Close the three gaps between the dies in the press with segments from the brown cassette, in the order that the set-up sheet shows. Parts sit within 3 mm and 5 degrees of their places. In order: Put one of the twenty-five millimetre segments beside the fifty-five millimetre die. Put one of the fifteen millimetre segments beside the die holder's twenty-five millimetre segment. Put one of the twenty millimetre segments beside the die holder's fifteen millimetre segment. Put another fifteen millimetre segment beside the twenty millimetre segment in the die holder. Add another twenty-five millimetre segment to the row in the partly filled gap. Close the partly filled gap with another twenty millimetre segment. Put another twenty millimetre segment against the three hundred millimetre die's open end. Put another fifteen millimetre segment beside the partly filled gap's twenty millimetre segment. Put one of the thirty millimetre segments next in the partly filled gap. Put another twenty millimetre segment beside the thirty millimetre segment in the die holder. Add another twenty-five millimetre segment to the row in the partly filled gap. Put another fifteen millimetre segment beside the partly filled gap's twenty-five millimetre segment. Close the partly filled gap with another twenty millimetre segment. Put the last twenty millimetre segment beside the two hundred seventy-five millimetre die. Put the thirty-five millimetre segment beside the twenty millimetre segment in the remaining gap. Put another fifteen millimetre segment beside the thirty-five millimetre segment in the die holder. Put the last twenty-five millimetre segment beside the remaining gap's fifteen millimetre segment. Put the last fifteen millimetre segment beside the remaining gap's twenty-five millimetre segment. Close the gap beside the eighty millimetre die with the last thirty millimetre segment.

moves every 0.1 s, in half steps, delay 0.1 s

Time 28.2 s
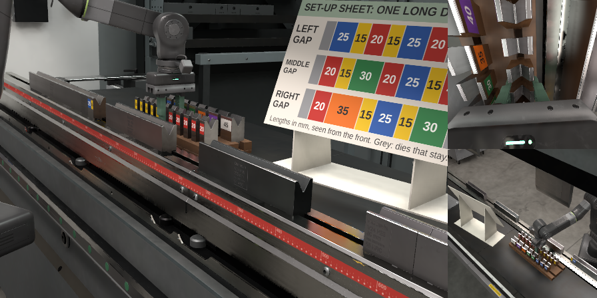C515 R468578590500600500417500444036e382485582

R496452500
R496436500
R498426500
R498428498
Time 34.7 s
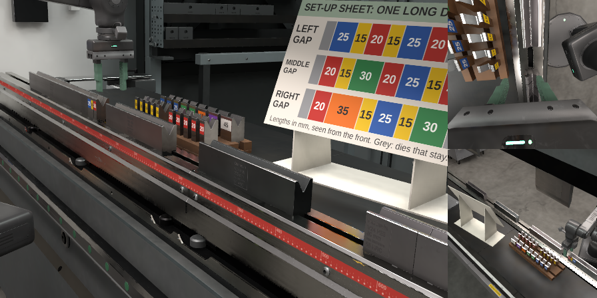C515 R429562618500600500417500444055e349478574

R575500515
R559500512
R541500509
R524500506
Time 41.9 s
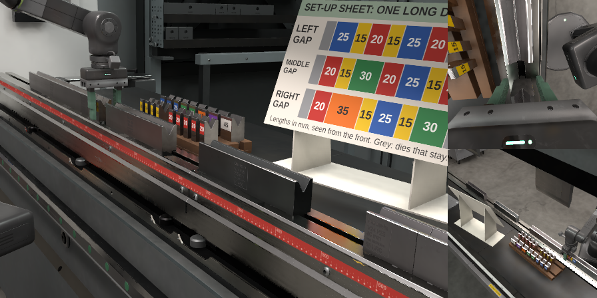C515 R423580612500600500417500444055e350478575

hold
R500480500
R500460500
R498442500
R500434502
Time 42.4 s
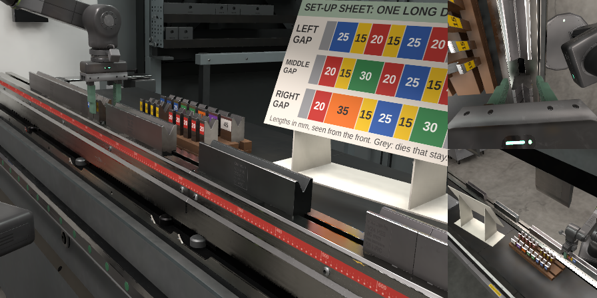C515 R423574612500600500417500444055e349478573

R510442505
R525456510
R544474521
R560488528
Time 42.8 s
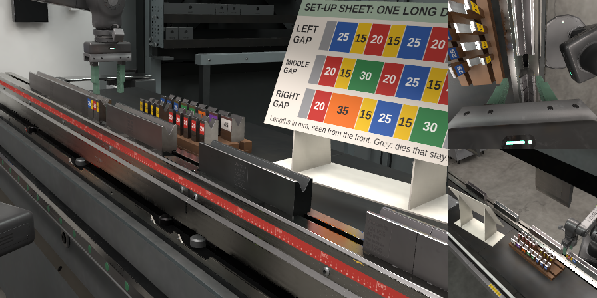C515 R427562613500600500417500444055e347478572

R573498535
R581500538
R585500540
R583500538
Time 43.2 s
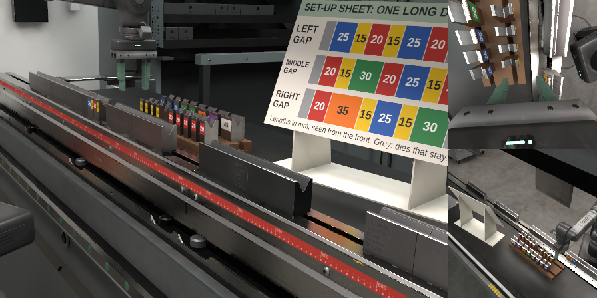C515 R443562621500600500417500444055e360479582

R573500535
R562500530
R548498521
R531498514
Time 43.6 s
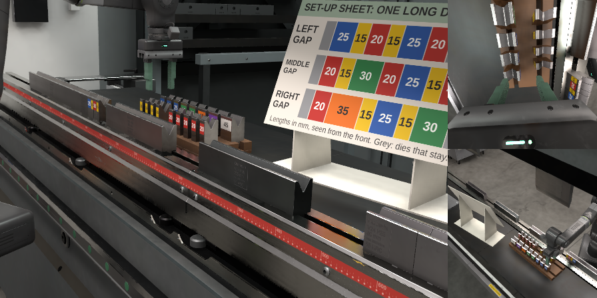C515 R459562628500600500417500444055e375484591

R519498509
R510498505
R502498502
hold
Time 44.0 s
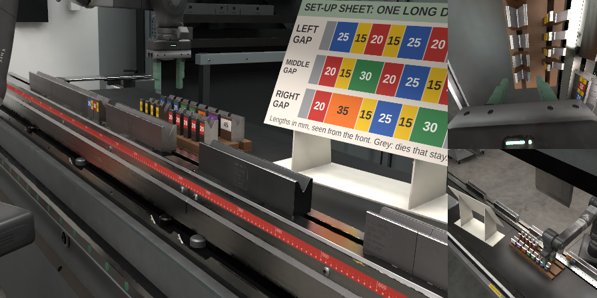C515 R463562630500600500417500444055e380486594

hold
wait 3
R496498498
hold
hold
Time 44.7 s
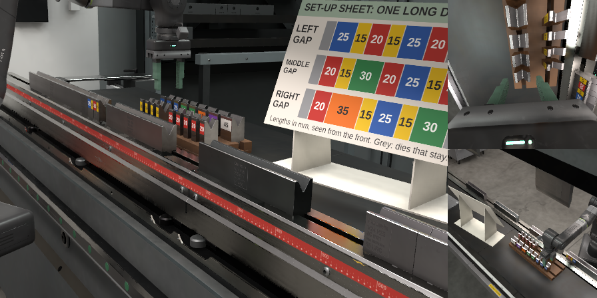C515 R463562630500600500417500444055e379486594

hold
R498510500
R498526500
R498544498
R498556498
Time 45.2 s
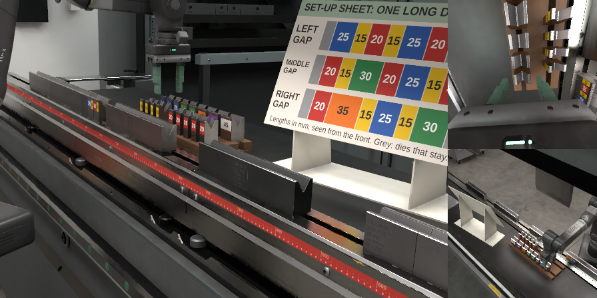C515 R463567630500600500417500444055e380487594

R498556498
R498546500
R496528500
R496516500
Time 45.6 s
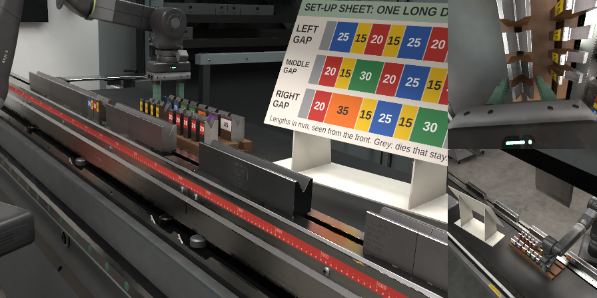C515 R463577630500600500417500444055e382488596

R498506498
hold
hold
R498498500500500500460
R498498500500500500460
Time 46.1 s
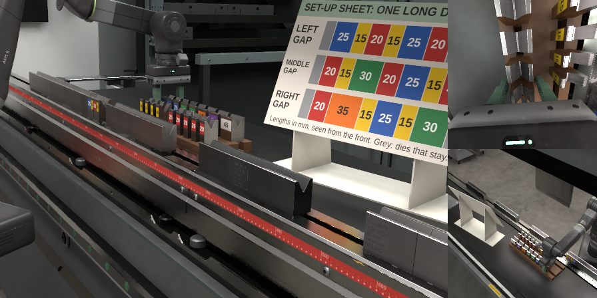C515 R463579630500600500417500444055e383488596

R496498498500500500460
R496498498500500500460
R498498500500500500464
hold
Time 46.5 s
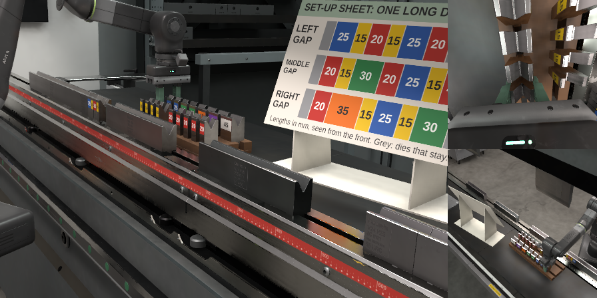C515 R463579630500600500417500444036e383488596

R498496500
R498486498
R498472498
R498450498
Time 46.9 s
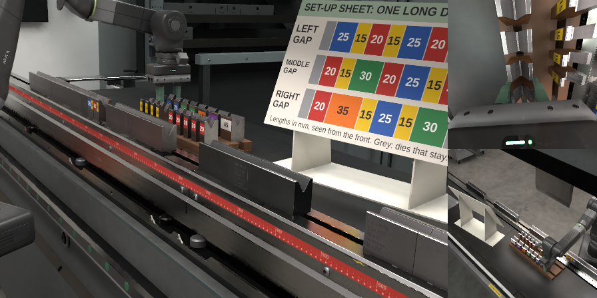C515 R463576630500600500417500444036e382488596

R498432500
R498426500
R496428498
R496446498
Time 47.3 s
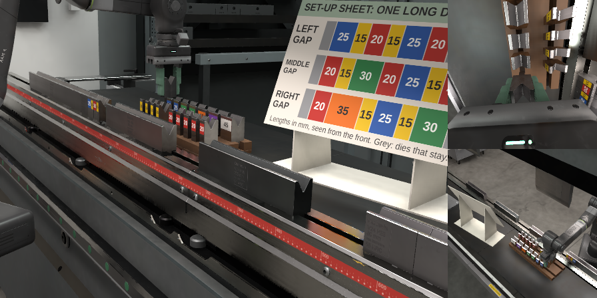C515 R463564630500600500417500444036e380487594

R498464498
R498482500
hold
hold
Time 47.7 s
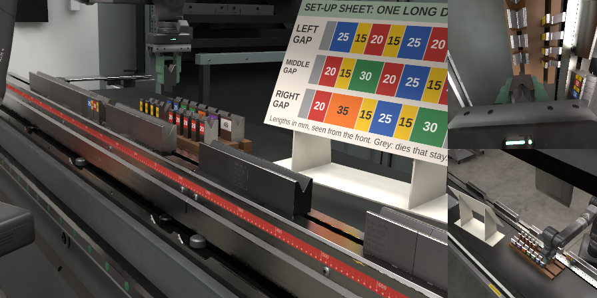C515 R463558630500600500417500444036e379486593

hold
R487496491
R475496484
R456494473
R441496464
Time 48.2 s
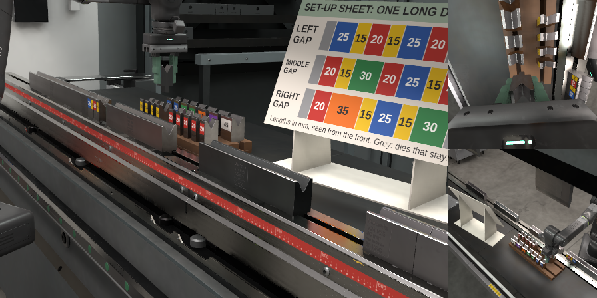C515 R458558627500600500417500444036e374484590

R429496457
R422496451
R420502449
R420512451
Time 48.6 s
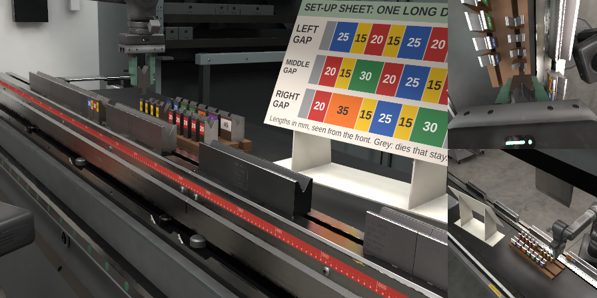C515 R442558617500600500417500444036e360479580

R429530457
R439544462
R454550471
R467548480
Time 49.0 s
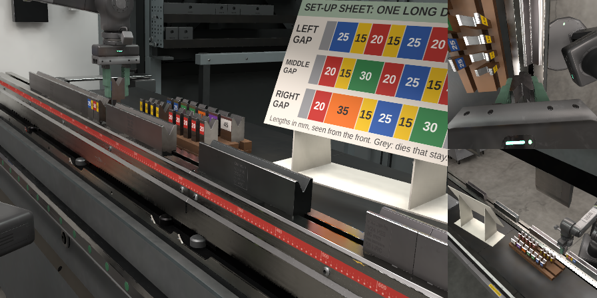C515 R430566609500600500417500444036e351478575

R479536487
R487522493
R494508496
hold
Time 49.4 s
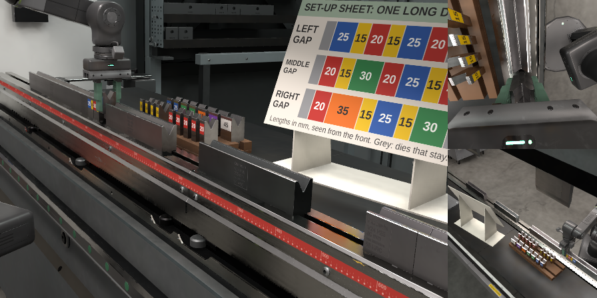C515 R426574607500600500417500444036e349478573

hold
hold
hold
R500498500
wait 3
R500498502
R498502502500500498500
R498506502
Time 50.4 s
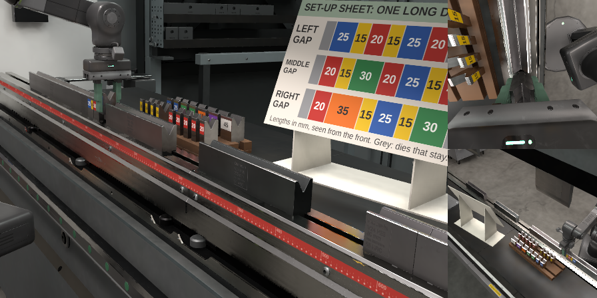C515 R427574607500600500417500444036e349478573

R496508502
R496508502
R496508504
R496508504
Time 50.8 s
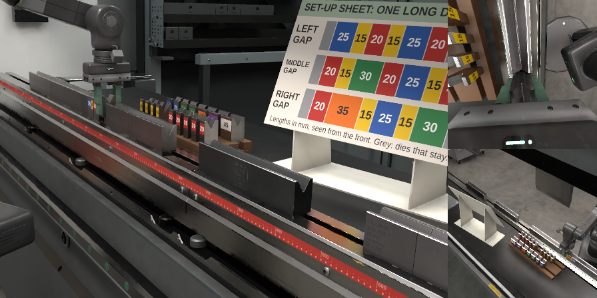C515 R426576608500600500417500444036e350478574

R496508502
R496508502
R498508502
R498508502500500500519
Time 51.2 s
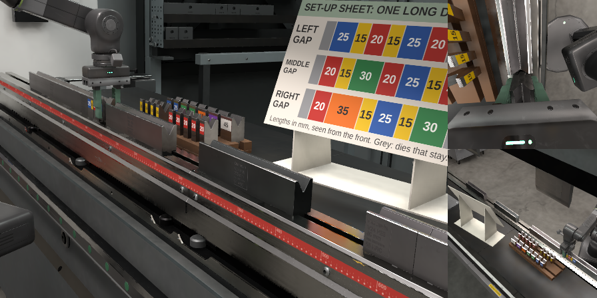C515 R426579609500600500417500444036e350478575

R498504500
hold
hold
hold
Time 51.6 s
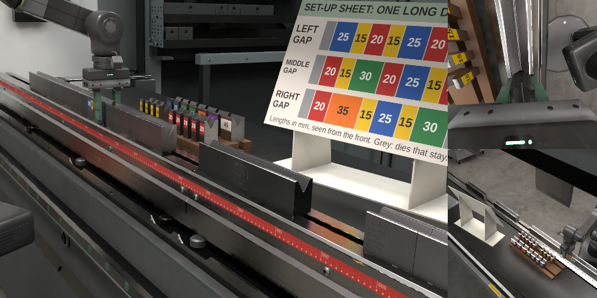C515 R426579609500600500417500444048e351478575

hold
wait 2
R500480500
R500460500
R498442500
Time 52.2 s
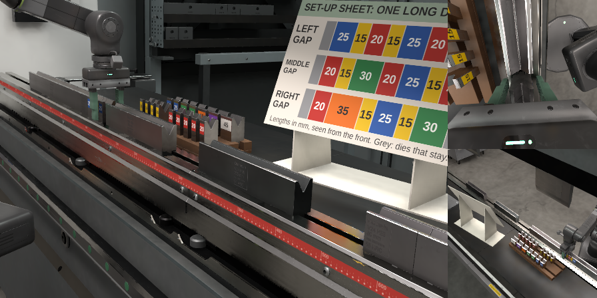C515 R426577609500600500417500444055e349478573

R500436498
R510442493
R523456488
R543474479
